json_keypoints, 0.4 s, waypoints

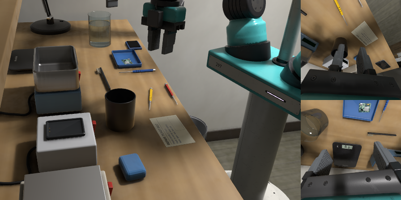R 598 -288 1062, 0 0 -100, 0 100 0, 94. L 626 81 1034, 10 8 -99, -37 93 4, 30. Camera 1110 751 1358, -49 -71 -50, -84 54 5
{"right": {"points": [597.6, -288.3, 1182.4, 597.6, -345.3, 1062.4, 597.6, -231.3, 1062.4]}, "left": {"points": [613.8, 71.3, 1153.2, 616.6, 104.6, 1035.2, 635.1, 57.9, 1033.1]}}

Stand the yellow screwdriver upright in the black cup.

{"right": {"points": [597.7, -288.0, 1182.3, 597.7, -345.0, 1062.3, 597.7, -231.0, 1062.3]}, "left": {"points": [562.3, -40.9, 1079.3, 564.7, 1.2, 964.2, 602.2, -32.3, 963.7]}}
